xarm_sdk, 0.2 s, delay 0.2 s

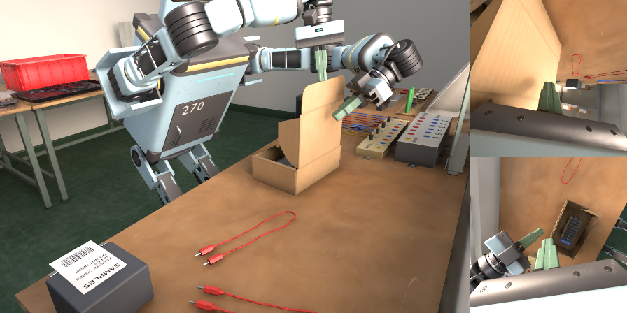R 562 16 298, 18 -3 -98, -82 -56 -13, 0. L 603 36 199, -45 -65 -62, 82 -58 1, 0. Base. Camera 978 -710 445, -65 64 -40, 71 70 -5
right.set_servo_cartesian([561.6, 15.9, 297.7, -172.4, -7.3, -56.7])
right.set_gripper_position(0)
left.set_servo_cartesian([602.7, 36.3, 199.3, 178.7, 52.0, 53.8])
left.set_gripper_position(0)
base.move(0.0, 0.0, 0.0)

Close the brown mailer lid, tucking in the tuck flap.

right.set_servo_cartesian([537.8, 16.9, 282.6, -172.6, -7.1, -56.6])
left.set_servo_cartesian([603.5, 36.2, 198.4, 178.8, 52.1, 53.9])
